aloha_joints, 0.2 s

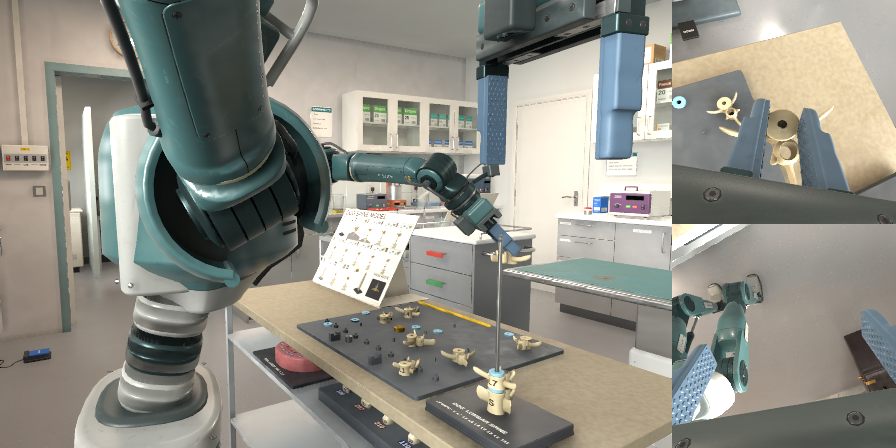R joints 28 122 3 117 -48 104 -155, 257 -384 1255, 0 0 -100, 0 -100 0, 110. L joints 98 35 -98 98 -119 56 55, 610 89 1094, 67 -23 -71, -33 -94 0, 23. Torso joints 449. Base. Camera -1 -672 1233, 31 95 -10, 95 -31 -1
[1.718, 0.614, -1.711, 1.708, -2.083, 0.970, 0.966, 0.21, 0.491, 2.122, 0.053, 2.043, -0.846, 1.818, -2.703, 1.00, 0.449, 0.000, 0.000, 0.000]

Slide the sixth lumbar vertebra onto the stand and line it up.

[1.736, 0.631, -1.681, 1.718, -1.954, 0.911, 0.764, 0.18, 0.491, 2.122, 0.053, 2.043, -0.846, 1.818, -2.703, 1.00, 0.449, 0.000, 0.000, 0.000]
